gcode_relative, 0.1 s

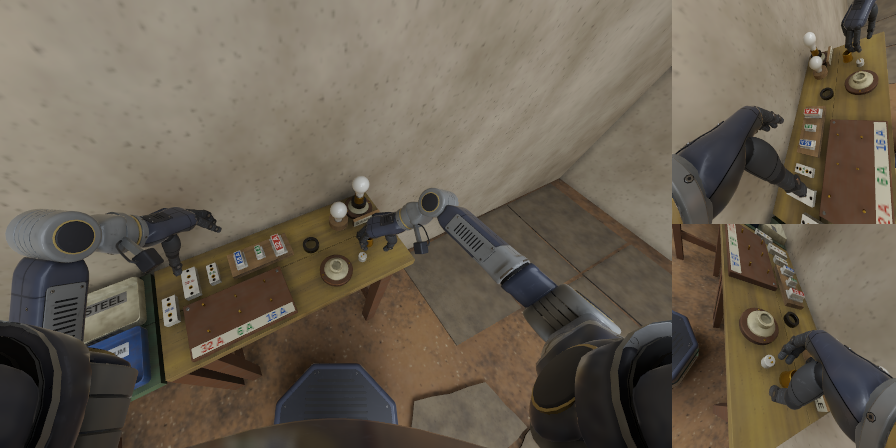R 482 -117 72, 0 0 -100, 18 98 0, 44, tips 15 17 124, 24 76 125, 6 76 125, -10 40 66, -21 39 60. L 379 300 246, 0 0 -100, -91 42 0, 96, tips 15 12 123, 21 -106 124, 4 -106 125, -13 -107 122, -28 -104 102. Base. Head 0 55. Camera 105 0 738, 56 0 -83, 0 -100 0

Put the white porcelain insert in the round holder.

T1 G91 G1 X-1.0 Y5.4 Z2.3 A-0.1 B0.2 C-4.1 S44.1
